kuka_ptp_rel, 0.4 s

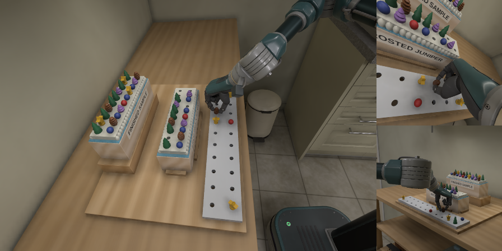R joints 104 78 -117 122 -134 69 -96, 492 -333 50, 1 -1 -100, 88 -47 1, 7, tips 15 30 124, 16 60 125, 6 43 73, -10 40 65, -21 39 59. Torso joints 667. Camera 549 145 518, 7 -66 -75, -100 1 -10

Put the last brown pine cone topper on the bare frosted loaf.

PTP_REL {A1 0.43, A2 0.19, A3 0.36, A4 0.14, A5 0.60, A6 0.43, A7 -0.55}
GRIP(0.0)
SET_thumb({thumb_x 0.8, thumb_y 2.5, thumb_z 0.0})
SET_index({index_x 0.8, index_y -1.2, index_z 0.1})
SET_middle({middle_x 0.0, middle_y 0.3, middle_z -2.5})
SET_ring({ring_x 0.0, ring_y 0.0, ring_z -2.5})
SET_little({little_x -0.4, little_y 0.2, little_z -2.9})
